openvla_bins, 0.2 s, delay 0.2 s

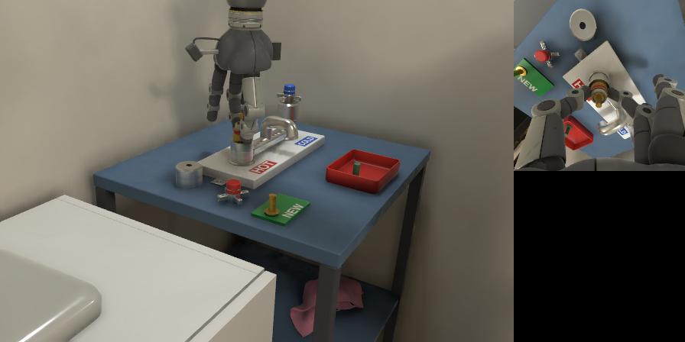R -27 -80 928, -4 92 38, -33 -37 87, 26, tips 0 -26 175, 30 99 175, 0 23 178, -30 94 176. Base. Camera 369, 4 -92 -38

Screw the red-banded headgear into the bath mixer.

128 128 128 128 121 126 51 128 125 128 128 128 128 128 132 129 128 128 128 128 128 128
